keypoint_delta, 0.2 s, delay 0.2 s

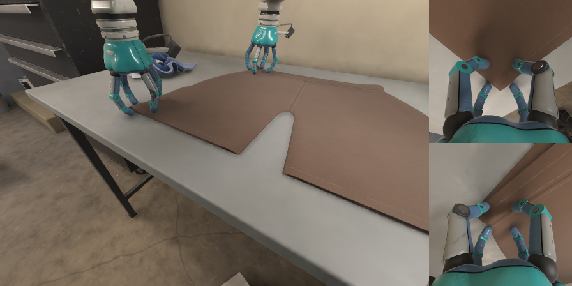R 162 163 620, -2 100 5, -54 3 -84, 54, tips 0 -34 123, 33 0 123, 0 34 123, -34 0 123. L -164 166 338, 1 100 0, 83 0 -56, 55, tips 0 34 123, 34 0 122, 0 -34 123, -34 0 123. Base. Head -29 40. Camera 978, 0 64 77, 100 0 0

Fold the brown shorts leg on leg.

R501502500494500491505499508t500504500i497500500m500496500r505500500 L502504500491500504505499495t500495500i497500501m500504500r504500500 B500500500 E501500
